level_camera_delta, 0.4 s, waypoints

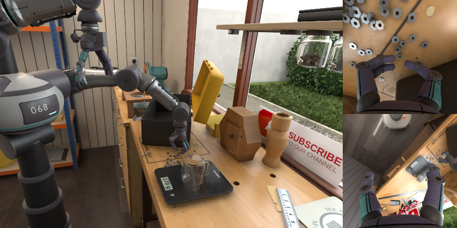R -183 104 510, 0 100 0, 46 0 89, 83, tips 0 -50 96, 8 49 97, -8 49 97. L 44 450 727, -1 100 0, -78 -1 62, 13, tips 0 12 84, 8 -12 85, -8 -12 84. Camera 462, 1 37 93, 100 -3 0

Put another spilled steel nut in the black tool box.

R500500500 L500505500500505500501t500500499i500500500m500500499
